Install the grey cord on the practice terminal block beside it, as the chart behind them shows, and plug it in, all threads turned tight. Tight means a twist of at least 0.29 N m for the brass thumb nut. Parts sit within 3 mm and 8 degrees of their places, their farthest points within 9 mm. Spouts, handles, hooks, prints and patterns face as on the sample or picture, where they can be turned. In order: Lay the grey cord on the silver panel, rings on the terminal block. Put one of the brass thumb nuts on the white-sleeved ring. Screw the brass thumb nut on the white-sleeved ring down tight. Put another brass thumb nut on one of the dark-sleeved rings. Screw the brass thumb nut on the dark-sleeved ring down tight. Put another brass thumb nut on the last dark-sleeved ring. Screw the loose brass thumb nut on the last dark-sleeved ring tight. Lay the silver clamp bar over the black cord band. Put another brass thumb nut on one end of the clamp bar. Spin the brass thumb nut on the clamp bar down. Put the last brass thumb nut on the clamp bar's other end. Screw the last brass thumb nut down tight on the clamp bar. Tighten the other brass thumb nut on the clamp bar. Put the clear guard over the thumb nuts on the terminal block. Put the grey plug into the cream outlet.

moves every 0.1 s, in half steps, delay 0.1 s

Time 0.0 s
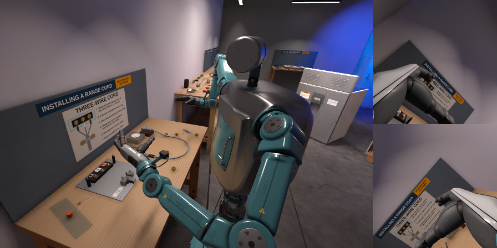C527 R495601539421496439439504579096t515488623i521606624m504606625e559537553 L456587394498488599598520505096t515512623i521394624m504394625e539602307

hold
B501501496
B504502486
B508504473
B513506460
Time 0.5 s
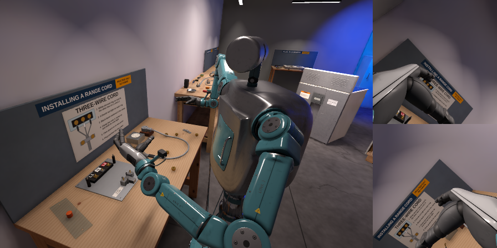C527 R497601541419496441441504581096t515488623i521606624m504606625e561537553 L455587397501488599598520502096t515512623i521394624m504394625e536602307

B517507448
B519508439
B521509432
B522510428
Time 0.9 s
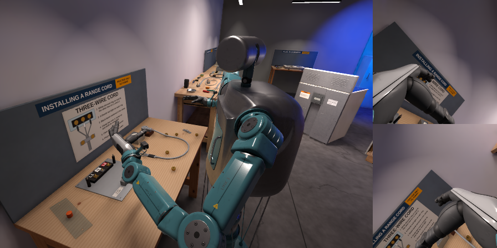C527 R510601548411496455455504589096t515488623i521606624m504606625e574537550 L445587413517487598597520486096t515512623i521394624m504394625e513602310

B523510426
B523510428
B521509431
B519508437
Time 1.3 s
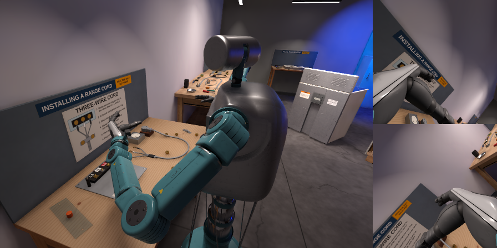C527 R529601554403496476476504597096t515488623i521606624m504606625e593537542 L436587437538487591591520464096t515512623i521394624m504394625e479602322

B517507446
B514506457
B509504469
B505503482
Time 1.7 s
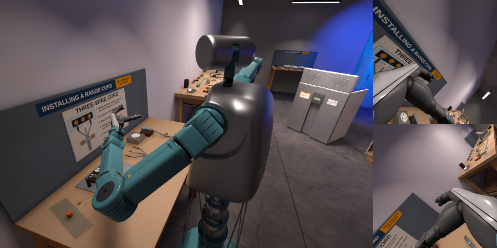C527 R543601556400496492491504600096t515488623i521606624m504606625e605537533 L433587455552487584585520451096t515512623i521394624m504394625e456602335

hold
hold
hold
hold
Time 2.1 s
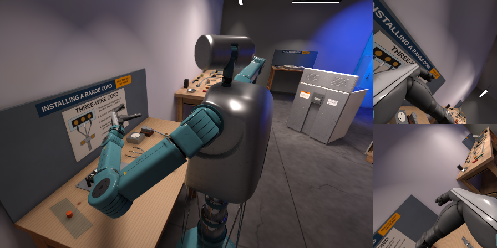C527 R545601555400496493493504600096t515488623i521606624m504606625e607537531 L433587457554488583584520449096t515512623i521394624m504394625e452602338

hold
R500502500 L500502500
R500514500e496512501 L500514500e496508499
R500530500e493528504 L498530501e491520498
R498544501e490542507 L498546501e491532498
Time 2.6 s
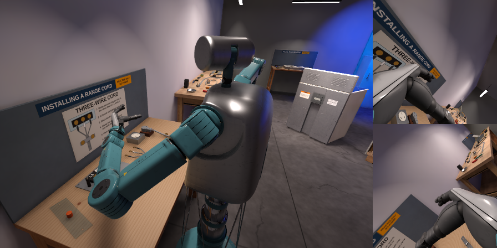C527 R546604556400496493493504600096t515488623i521606624m504606625e607538531 L433590457554488584584520449096t515512623i521394624m504394625e452602338

R498552501e488550510 L498554501e493538498
R500552500e488548508 L500552500e493542498
R500546500e489544505 L500546500e493542498
R500542500e489540505 L500542500e493540498
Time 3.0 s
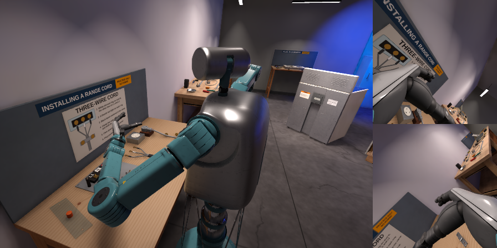C527 R545614556400496493493504600096t515488623i521606624m504606625e605548533 L433601457553488584584520449096t515512623i521394624m504394625e451610338

R500542500e489540505 L500542500e493538498
R500540500e488538503 L502538499e493536498
R500530500e488528501 L502530499e491534496
R502514499e491514498 Le491520496
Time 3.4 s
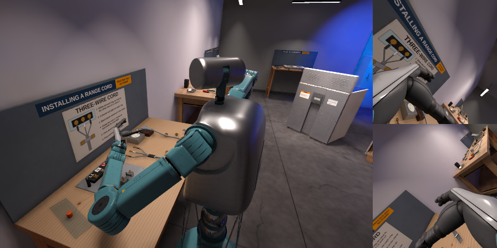C527 R545623556400496493493504600096t515488623i521606624m504606625e602557534 L433609457553488584584520449096t515512623i521394624m504394625e449619337

hold
hold
hold
hold
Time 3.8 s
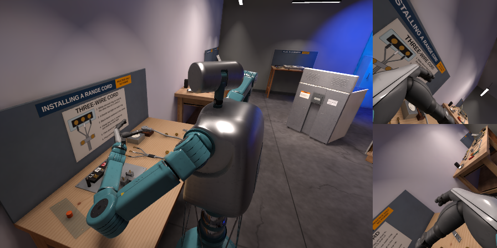C527 R546623556400496493493504600096t515488623i521606624m504606625e601559534 L433610457554488584584520449096t515512623i521394624m504394625e448621337

hold
Ri499500500m500496500
Ri497500500m500476497
Ri496500500m501450480
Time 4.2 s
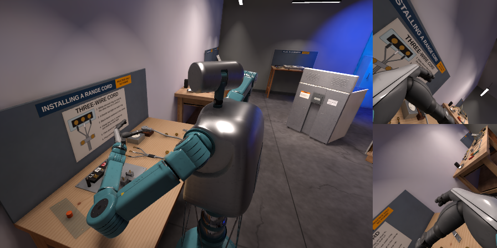C527 R546624556400496493493504600096t515488623i521606624m504603625e601559534 L433610457554488584584520449096t515512623i521394624m504394625e448621337

Ri495500500m502445456 L500500500
Rm502466457
Rm501488474
Rm500497492
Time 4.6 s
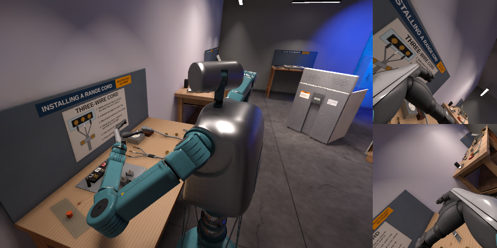C527 R545624556400496493493504600072t515488623i515605624m506545582e601559534 L433610457554488584584520449096t515512623i521394624m504394625e448621337

Rm500499495
hold
hold
Rm500500499
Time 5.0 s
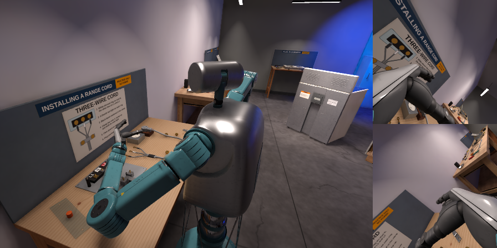C527 R545624556400496493493504600072t515488623i515605624m506544575e601559534 L433610457554488584584520449096t515512623i521394624m504394625e448621337

hold
hold
Li501500500m501500500
Li502500500m502500500
Li502500500
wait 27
L511512509489498505500t500497501i500506501m500503500
L523524521474496510500t500492501i500512501m500509500
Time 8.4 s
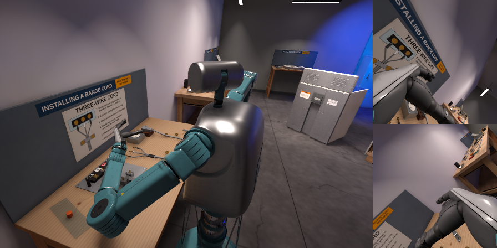C527 R545624556400496493493504600072t515488623i515605624m506544575e601559534 L433610457553488584584520449096t515512623i523395624m506394625e448621337

L532536532463494515500t500489501i501514501m500512500
L538542537455492517500t500488500i501512500m500512500
L541548542449492519500t500489500i500511500m500512500
L544548544448492521500t500488500i500511500m500512500
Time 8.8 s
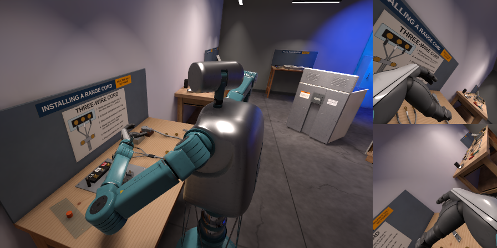C527 R545624556400496493493504600072t515488623i515605624m506544575e601559534 L440619464549518585584514448074t515499624i524411626m506408625e447620338

L544550545448490521500t500487500i500511500m500512500
L544552545448490521500t500488500i500511500m501512500
L544552545447490519500t500489500i500505500m501511500e472494598
L545552547445490520500t500492500i500505500m500505500e475486614
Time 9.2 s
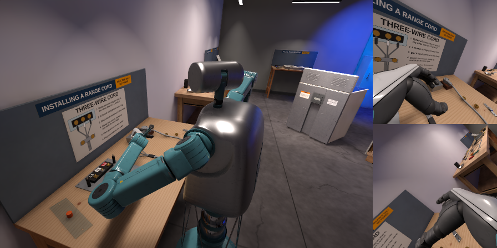C527 R545624556400496493493504600072t515488623i515605624m506544575e601559534 L449631473538555574586509450045t515484624i524425626m506423625e442620351

L543552548446490522500t500498500m500504500e485486627
L543554548446492522500t500501500i500501500m500501500e498484636
L545556547447492519500t500494499i500504499m500505499e512482640
L546554549448490521500t500498500i500500499m500501500e527480644
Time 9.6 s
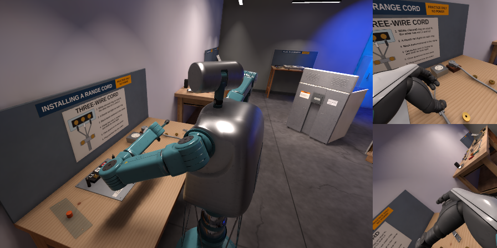C527 R545624556400496494493504600072t515488623i515605624m506544575e601559534 L458644482523584549588503453038t515480624i524428626m507428625e439618377

L545554547450490521500e543480640
L544554545451492518500i500498500
R500500500 L539554543461494516500i500499501m500499500
L536554538468494513500
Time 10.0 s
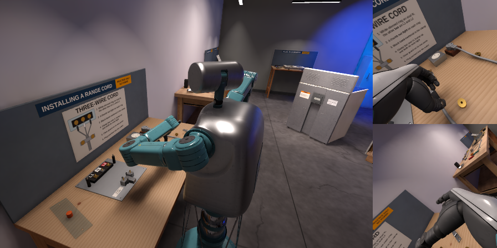C527 R545624556400496494493504600072t515488623i515605624m506544575e601559534 L467656491508598517591500458034t515478624i524428625m507429625e448614405

L529554529478496511500
L524550524485498506500
L518542520490498503500
L515534516494500502500
